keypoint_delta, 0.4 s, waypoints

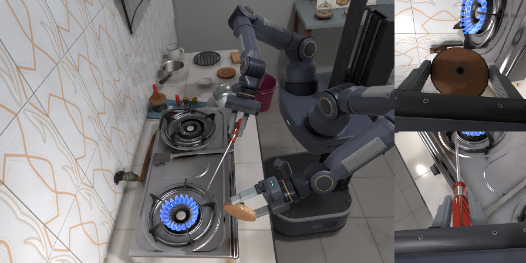R 59 685 703, -33 76 -56, -87 0 50, 25. L 49 705 416, -93 35 -13, 35 94 2, 92. Base. Camera 932, -8 69 72, 99 11 0

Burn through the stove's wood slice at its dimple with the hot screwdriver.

R577474486485492502527492474 L500500500496492500503510500 B500500500
